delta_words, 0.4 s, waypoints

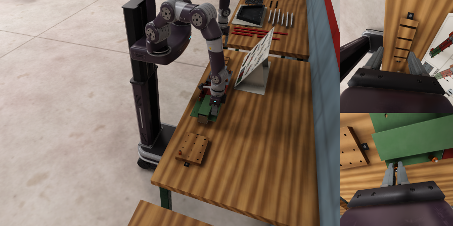R 215 873 945, 1 100 0, 36 0 93, 12. L 334 822 1596, 0 100 0, 93 0 -36, 68. Base. Camera 1855, -2 68 73, 100 2 0

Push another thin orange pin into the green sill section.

R left 1 down 9 tipaway 0 close 12 L right 0
